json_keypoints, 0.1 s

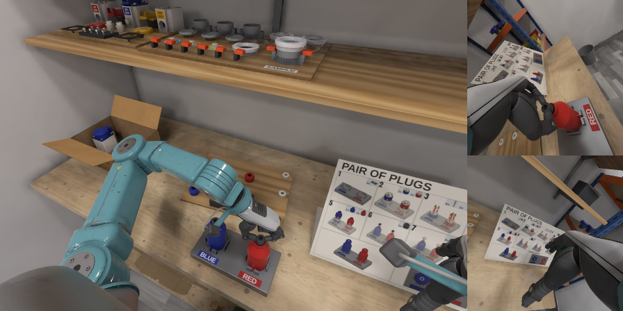R 491 -75 342, 9 11 -99, 99 6 10, 96, tips 15 -12 123, 21 106 124, 4 106 125. L 420 179 140, 0 1 -100, -80 60 0, 7, tips 18 -31 106, 18 -62 108, 7 -45 63. Base. Camera 202 -31 668, 42 64 -65, 84 -55 0
{"right": {"points": [480.6, -88.5, 460.7, 433.6, -78.3, 336.4, 548.9, -71.2, 347.6], "thumb": [15.0, -12.0, 123.1], "index": [21.2, 105.6, 124.3], "middle": [4.0, 106.3, 125.3]}, "left": {"points": [419.6, 177.5, 260.4, 408.9, 187.0, 140.5, 430.9, 170.6, 140.3], "thumb": [17.9, -30.8, 106.0], "index": [18.0, -61.8, 107.6], "middle": [6.7, -44.7, 63.2]}, "base": [0.0, 0.0, 0.000]}

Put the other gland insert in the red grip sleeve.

{"right": {"points": [480.6, -88.6, 460.7, 433.6, -78.4, 336.3, 548.9, -71.3, 347.5]}, "left": {"points": [419.7, 177.5, 255.4, 411.8, 184.8, 135.5, 427.9, 172.8, 135.4], "thumb": [17.8, -32.0, 104.5], "index": [18.3, -57.4, 105.8], "middle": [6.7, -44.8, 63.2]}, "base": [0.1, -0.2, 0.000]}
